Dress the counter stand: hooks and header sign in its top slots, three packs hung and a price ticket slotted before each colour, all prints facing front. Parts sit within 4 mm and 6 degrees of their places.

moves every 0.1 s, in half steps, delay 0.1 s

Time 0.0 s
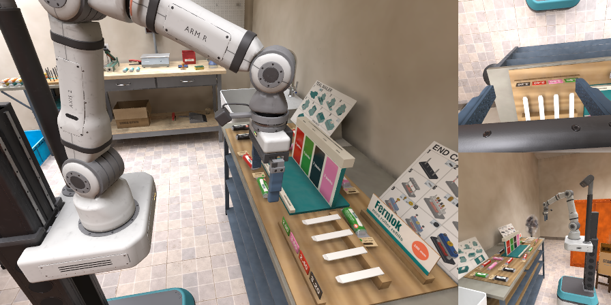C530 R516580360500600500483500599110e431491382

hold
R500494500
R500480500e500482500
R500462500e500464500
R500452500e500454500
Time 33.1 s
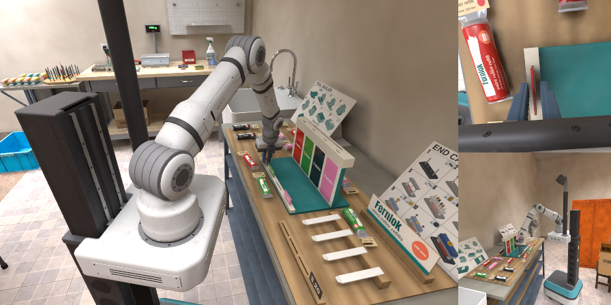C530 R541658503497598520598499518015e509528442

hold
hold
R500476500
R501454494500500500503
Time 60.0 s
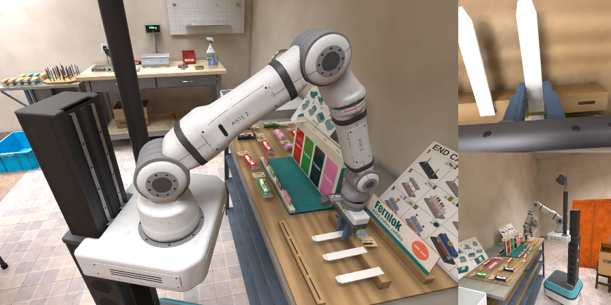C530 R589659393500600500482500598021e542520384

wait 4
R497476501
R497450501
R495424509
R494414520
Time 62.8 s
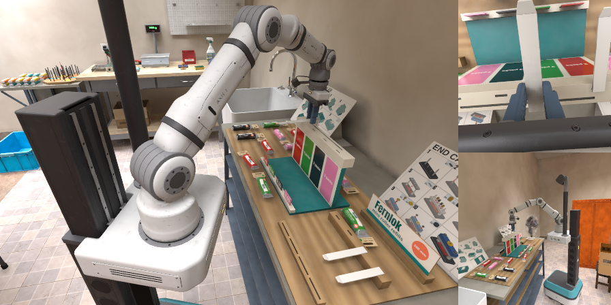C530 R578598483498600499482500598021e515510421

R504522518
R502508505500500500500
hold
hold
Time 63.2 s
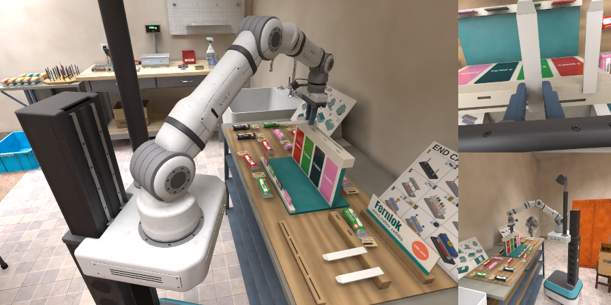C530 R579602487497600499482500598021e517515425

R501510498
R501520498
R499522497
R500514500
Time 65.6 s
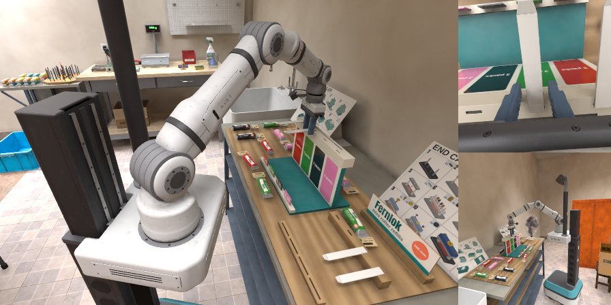C530 R579612487497600499482500598036e519519426

R501452489
R503456456
R505482419
R508504397501500498500
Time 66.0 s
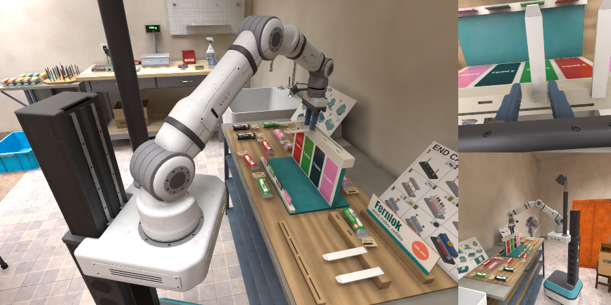C530 R579605483497600499482500598036e517514423

R509518391
R507524390
R510526389498500499500
R510528389
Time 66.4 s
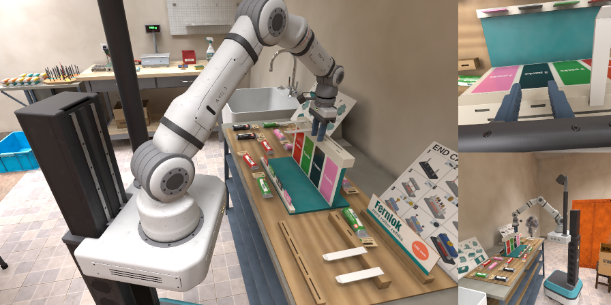C530 R581608461498600500482499598036e516505411

R510532392
R511538395
R513540396501500498500
R512544397
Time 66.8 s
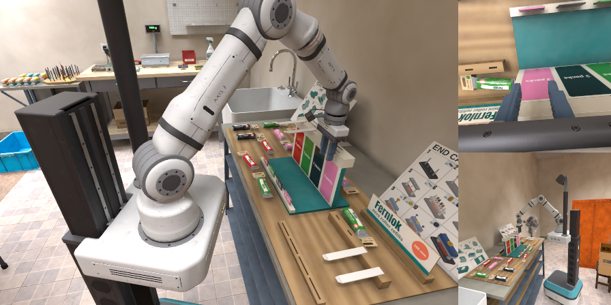C530 R583614438499600500482500598036e518501401

R514548398
R515552401
R515554401498500499500
R515552401
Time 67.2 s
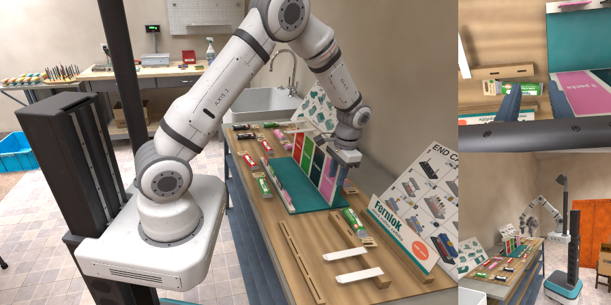C530 R586625416499600501482499598036e523502392

R515552401
R515552401
R515552401
R515554404
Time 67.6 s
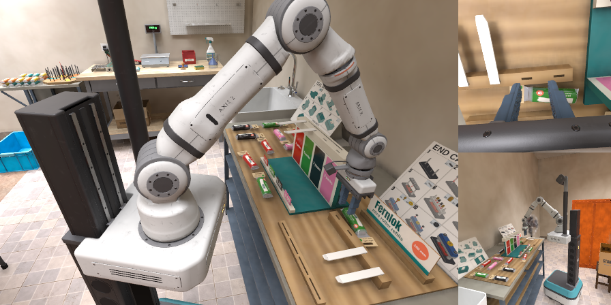C530 R589636395500600500482500598036e530506383

R514556410
R509552437
R505546466
R502528488
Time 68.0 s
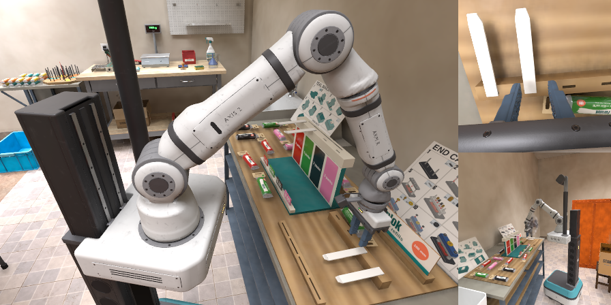C530 R591648377500600500482499598036e538513374

hold
hold
hold
hold
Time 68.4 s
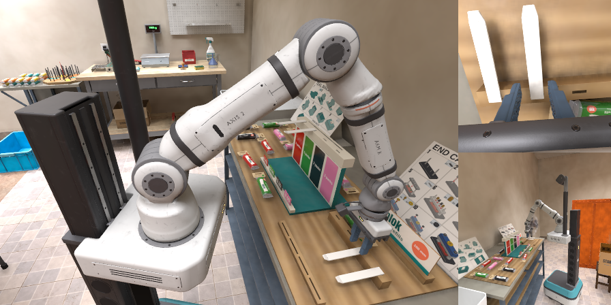C530 R592651375500600500482500598036e540515373

hold
R499516502
R499530502
R501538503
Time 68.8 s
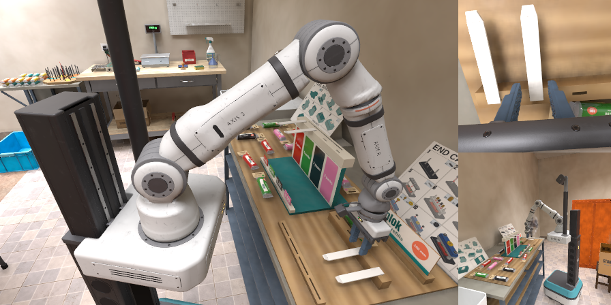C530 R592653376500600500482500598036e540516373

R500534500501500498500
R498522499
R498510499
hold
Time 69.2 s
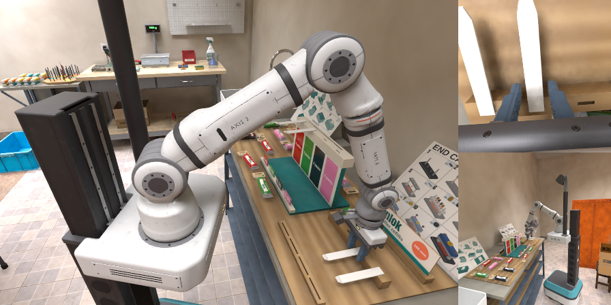C530 R592659376501600500482500598036e543520373

hold
R500498500500500500464
hold
hold
R500500500
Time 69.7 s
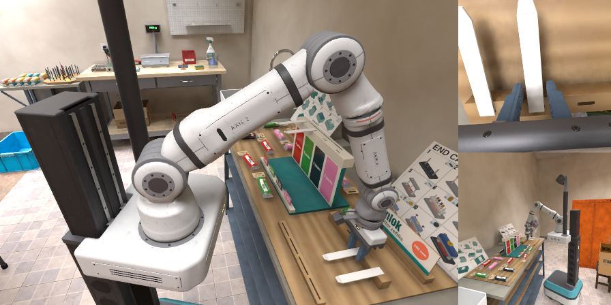C530 R592659376501600500482500598027e543520373

hold
hold
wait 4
R500478500
R499454502
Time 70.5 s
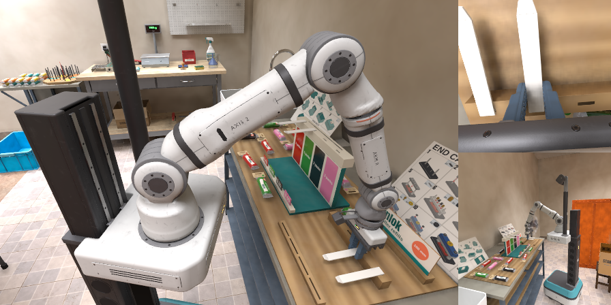C530 R592659376501600500482500598021e543520373

R498430508
R495420518
R490420540
R482428563499500502500
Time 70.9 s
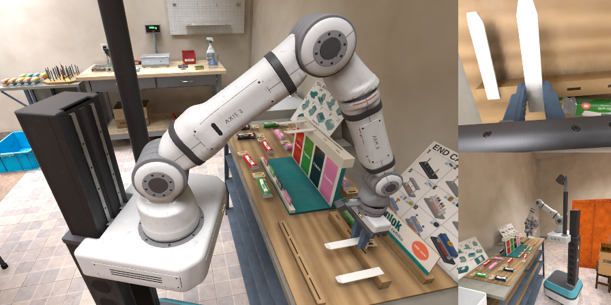C530 R591647378501600500482500598021e537512374

R476436578
R476438582
R478438583501500503500
R478438583
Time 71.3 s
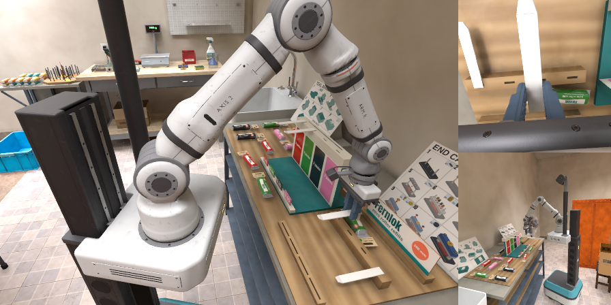C530 R587632393500600500482500598021e527503382

R477440585
R475440584
R476440582
R478440583
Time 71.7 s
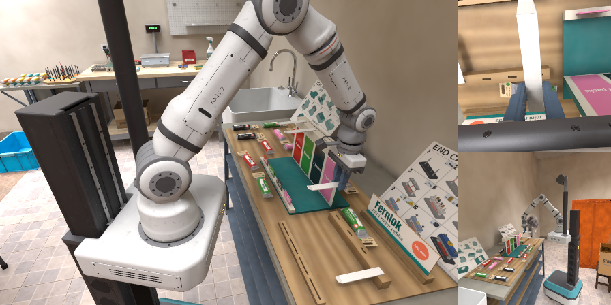C530 R582619410499600500482500598021e518497389

R480442584501500503500
R484444589
R489450592
R496456596
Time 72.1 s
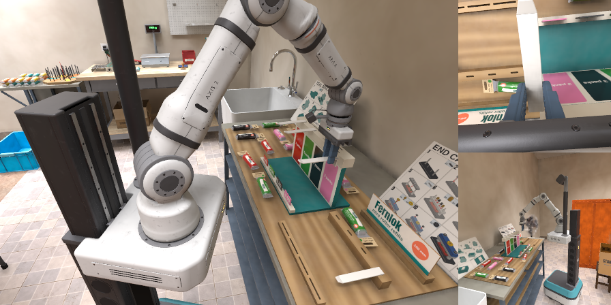C530 R578607429499600500482500598021e511494395

R506464599
R514472601499500502500
R519482599
R522492594
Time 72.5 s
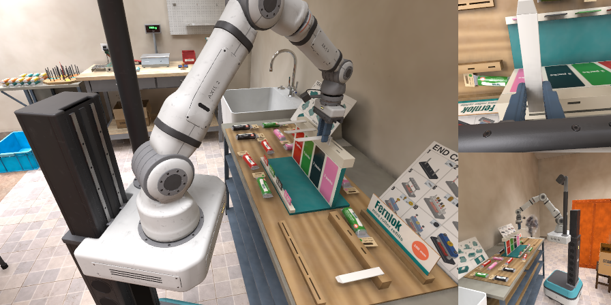C530 R579599449498600499482500598021e511497404

R518510569
R510524540
R504520514
R501508503
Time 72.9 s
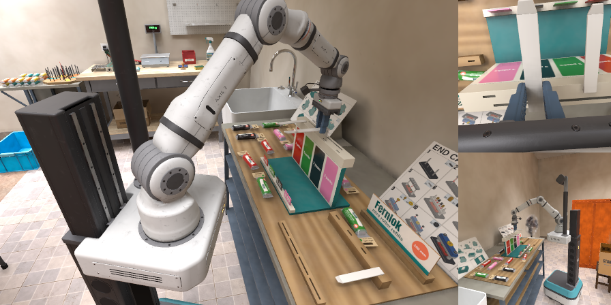C530 R583600464498600499482501598021e516505412

hold
hold
R500510500
R500520500
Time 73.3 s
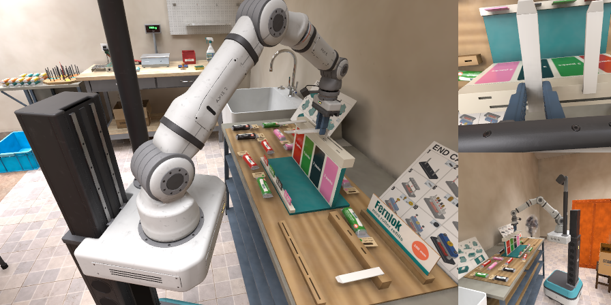C530 R583601465498600499482500598021e516506413

R500522500
R500514500
R499506497
R498502499
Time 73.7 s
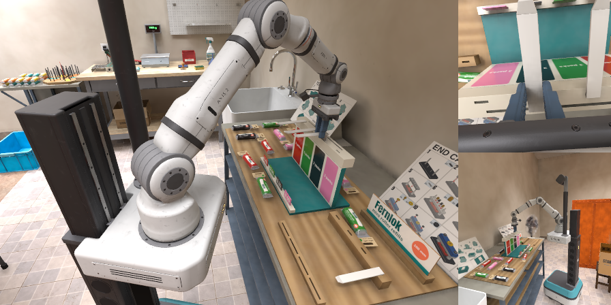C530 R583605465498600499482500598021e517507413

hold
R500500500501500503500
hold
hold
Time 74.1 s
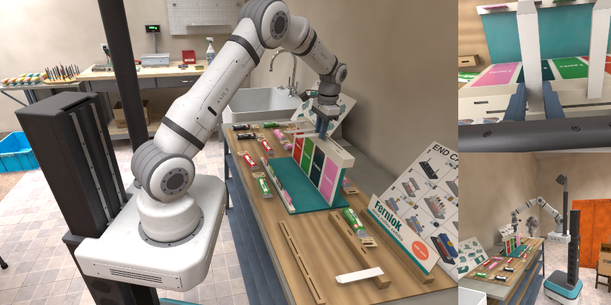C530 R583605465497600500482500598021e517507413

R498512499
R500522500
R500528500
R500524500500500500500
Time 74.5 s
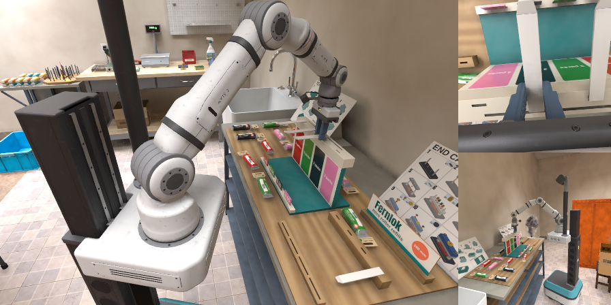C530 R583608465497600500482500598021e518508414

R498514499
hold
R500500500
hold
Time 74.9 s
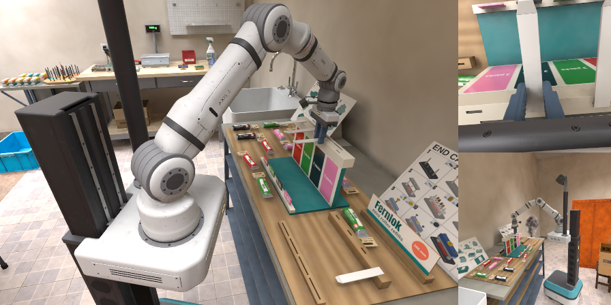C530 R583611465497600500482500598021e519509414

R500500500500500500515
hold
hold
hold
hold
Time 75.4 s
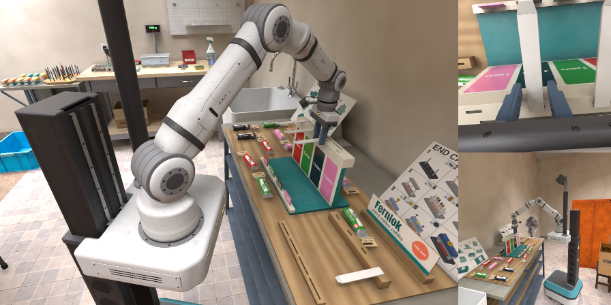C530 R583611465497600500482500598036e519509414

hold
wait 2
R498476499
R500456491
R502460458
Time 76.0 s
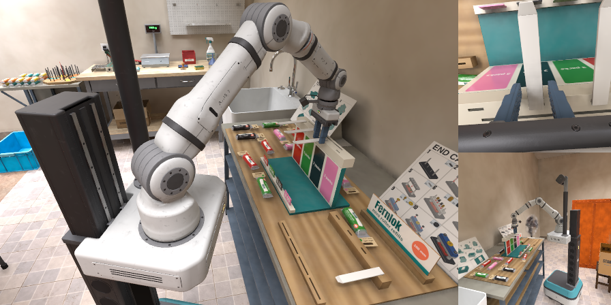C530 R583608465497600500482500598036e519509414

R505480423
R507502402
R509518396499500497500
R507528395
